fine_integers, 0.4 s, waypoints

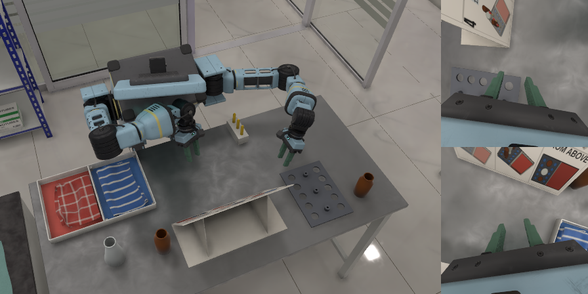R 385 48 1021, 38 4 -92, 51 -84 18, 40. L 498 402 971, 19 -35 -92, -97 8 -23, 45. Base. Camera 1336 -279 2361, -56 26 -79, 38 93 4
38462,4790,102103,28857,8640,5863,3996,49807,40199,97073,19817,-22371,5984,4459,0,0,0

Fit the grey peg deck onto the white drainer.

38466,4798,102073,28856,8640,5861,3996,54162,45484,95959,24106,-16883,6963,4459,0,5,0
